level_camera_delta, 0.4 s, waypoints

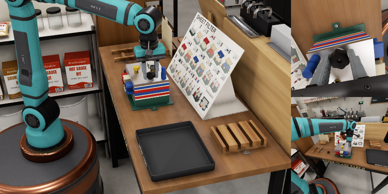R -13 762 1399, 0 100 0, -98 0 -20, 34. Camera 897, -2 52 85, 100 4 0

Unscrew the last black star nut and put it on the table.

R501498500500413500515
